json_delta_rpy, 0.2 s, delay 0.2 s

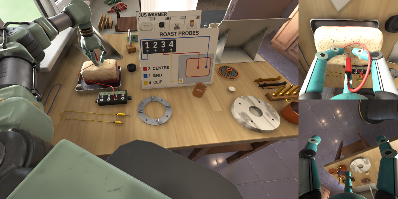R 335 -429 1123, 0 0 -100, 42 91 0, 142, tips 0 -82 147, 71 41 147, -71 41 147. L 529 554 986, 0 1 -100, 89 -45 0, 26, tips 0 21 146, 18 -11 146, -18 -10 146. Base. Head 25 51. Camera 94 33 1416, 57 27 -78, 43 -90 0

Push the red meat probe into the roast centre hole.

{"left": {"position": {"x": -1.4, "y": -1.0, "z": 16.8}, "thumb": {"thumb_x": 0.0, "thumb_y": 4.6, "thumb_z": 2.7}, "index": {"index_x": 7.1, "index_y": -3.7, "index_z": 3.5}, "middle": {"middle_x": -7.1, "middle_y": -4.0, "middle_z": 3.5}}}
